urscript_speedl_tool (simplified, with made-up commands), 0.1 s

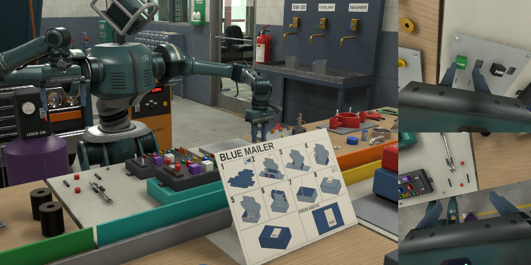R -431 306 1320, 0 100 -1, -84 0 -54, 110. L 236 512 1601, 0 100 0, -84 0 -54, 38. Base. Camera 1431, 0 29 96, 100 0 0

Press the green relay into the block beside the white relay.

right: speedl(in_tool([0.000, 0.000, 0.000, 0.00, 0.00, 0.00]), a=5)
right: rq_move(0)
left: speedl(in_tool([0.002, -0.013, 0.003, 0.00, 0.00, 0.00]), a=5)
left: rq_move(168)
set_base([0.000, 0.000, 0.00])
